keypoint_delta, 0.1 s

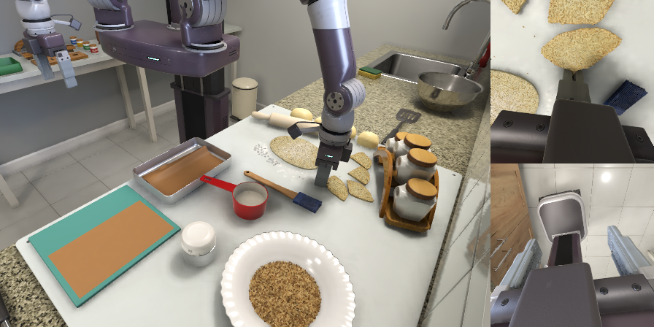R -519 305 775, 0 100 0, -87 0 49, 94. L 208 445 528, 0 100 1, -32 1 -95, 3. Base. Camera 458, 2 60 80, 100 -4 0

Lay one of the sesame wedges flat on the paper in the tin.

R500500500500500500500500500 L503485499498500496501500505
